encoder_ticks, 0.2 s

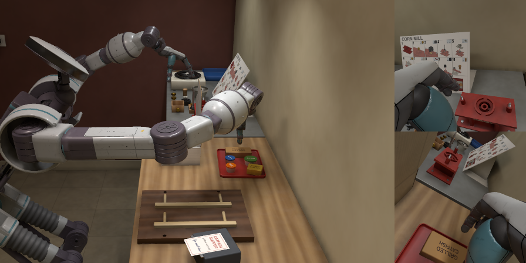R joints 131 18 -85 65 113 -68 -38, 881 89 112, 0 0 -100, 13 99 0, 50, tips 22 10 154, 21 106 155, 9 55 93. L joints 125 91 -60 113 81 -79 60, 647 532 246, 18 -29 -94, -86 -51 -1, 119, tips 22 14 152, 30 -130 154, 6 -130 154. Torso joints 284. Base. Camera 521 -1605 866, 9 91 -40, 100 -9 3
3537,2251,1080,2783,3338,1275,1614,50,22,10,154,21,106,155,9,55,93,3465,3079,1360,3334,2970,1148,2727,119,22,14,152,30,-130,154,6,-130,154,284,0,0,2048

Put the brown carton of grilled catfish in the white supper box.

3520,2233,1077,2767,3344,1285,1581,51,22,10,154,22,106,155,9,54,93,3465,3080,1360,3335,2971,1150,2727,119,22,14,152,30,-130,154,6,-130,154,285,0,0,2048
